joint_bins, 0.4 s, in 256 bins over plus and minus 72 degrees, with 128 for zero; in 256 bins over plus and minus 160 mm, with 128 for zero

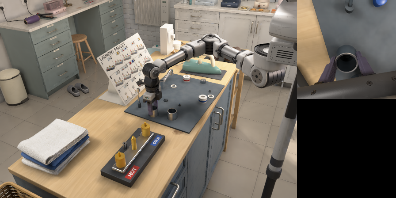R joints 35 93 -97 103 -89 83 65, 722 138 37, 0 0 -100, 6 -100 0, 46. Torso joints 672. Base. Camera 106 1108 838, 46 -70 -54, -85 -52 -5

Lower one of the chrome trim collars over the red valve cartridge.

121 136 137 127 138 135 133 84 128 128 128 128
